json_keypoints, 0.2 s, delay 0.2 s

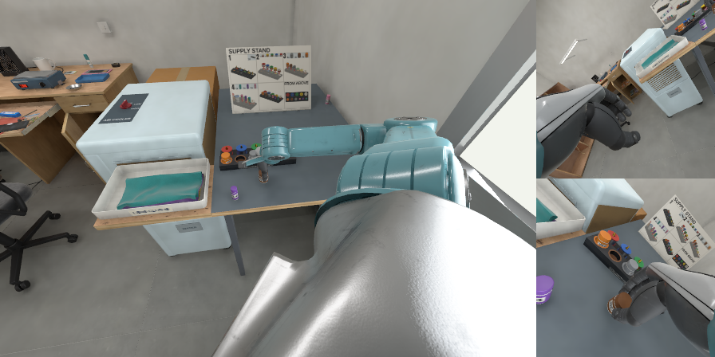R 377 -481 42, 0 0 -100, 67 -75 0, 25, tips 15 26 124, 21 67 126, 4 66 124. L 418 218 147, 20 -14 -97, -80 55 -25, 32, tips 15 -23 124, 21 -70 125, 4 -70 125. Base. Head -59 46. Camera 110 -69 523, 36 -60 -72, -86 -51 0
{"right": {"points": [376.5, -481.0, 162.2, 361.5, -464.3, 42.2, 391.6, -498.0, 42.3], "thumb": [15.0, 26.3, 124.4], "index": [21.4, 66.7, 125.9], "middle": [3.7, 66.3, 124.5]}, "left": {"points": [393.2, 234.8, 263.6, 397.0, 232.2, 141.0, 438.2, 203.8, 153.7], "thumb": [15.5, -23.3, 123.8], "index": [21.2, -69.9, 125.1], "middle": [4.1, -69.9, 125.1]}, "base": [0.0, 0.0, 0.000], "head": [-1.030, 0.801]}

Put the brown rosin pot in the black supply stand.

{"right": {"points": [401.9, -477.9, 188.2, 391.6, -466.6, 68.2, 412.0, -489.4, 68.2], "thumb": [16.8, 38.1, 121.6], "index": [21.2, 57.5, 123.4], "middle": [4.2, 65.3, 124.6]}, "left": {"points": [393.0, 234.9, 263.7, 396.9, 232.3, 141.1, 438.0, 204.0, 153.8], "thumb": [15.2, -22.5, 124.2], "index": [20.7, -70.6, 125.0], "middle": [4.1, -70.1, 124.8]}, "base": [0.0, -0.1, 0.000], "head": [-1.028, 0.801]}
